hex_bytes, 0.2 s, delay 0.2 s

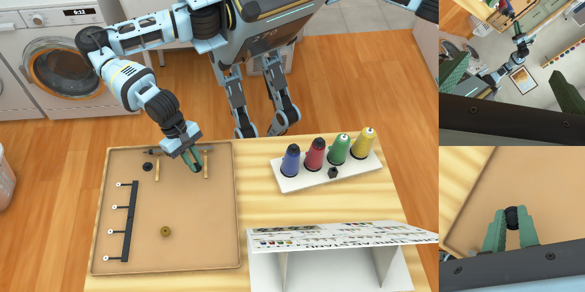R -123 901 542, 34 87 -36, -71 -1 -70, 17. L 541 690 645, -91 38 -15, -19 -73 -65, 110. Base. Camera 1008, -5 83 56, 100 6 0

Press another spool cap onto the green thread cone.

94C6137E97AD7FE881FFF800800800800800800000800800800
